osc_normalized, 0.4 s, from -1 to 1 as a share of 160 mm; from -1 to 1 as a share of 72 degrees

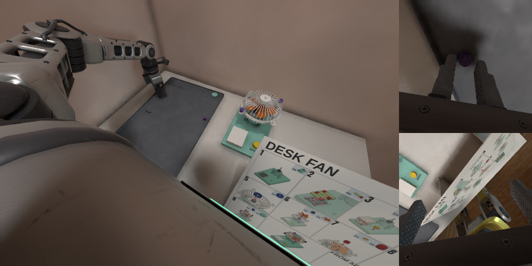R 325 -270 456, 0 0 -100, -58 -82 0, 110. L 461 520 35, -1 0 -100, -41 -91 0, 25. Base. Head 32 57. Camera 99 37 511, 46 29 -84, 53 -85 0

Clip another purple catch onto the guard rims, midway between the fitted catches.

[0.000, 0.000, 0.000, 0.000, 0.000, 0.000, -1.00, -0.001, 0.003, -0.078, 0.000, 0.000, 0.000, 0.55, 0.000, 0.000, 0.000, 0.000, 0.000]
